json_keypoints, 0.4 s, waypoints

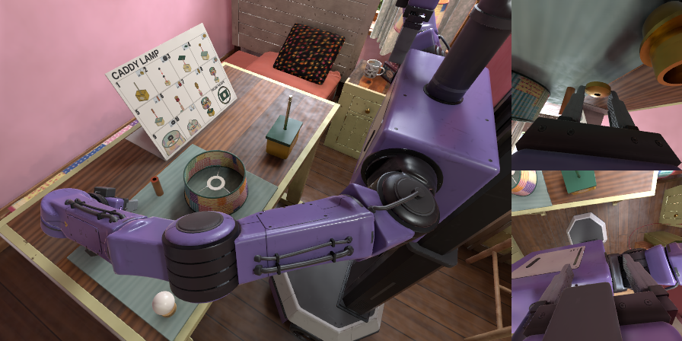R 148 -144 1166, 0 0 -100, 0 -100 0, 94. L 635 350 813, 22 -56 -80, 93 36 0, 43. Base. Camera 175 546 1436, 26 -58 -77, -89 -46 5
{"right": {"points": [147.7, -143.8, 1286.1, 147.5, -86.8, 1166.1, 147.5, -200.8, 1166.1]}, "left": {"points": [609.0, 417.8, 908.8, 664.6, 361.5, 813.2, 606.3, 338.9, 813.1]}, "base": [0.0, 0.0, 0.000]}

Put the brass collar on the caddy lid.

{"right": {"points": [147.5, -144.6, 1286.3, 147.3, -87.5, 1166.4, 147.3, -201.5, 1166.3]}, "left": {"points": [622.0, 300.2, 1008.8, 653.5, 230.2, 913.1, 602.8, 225.6, 913.4]}}
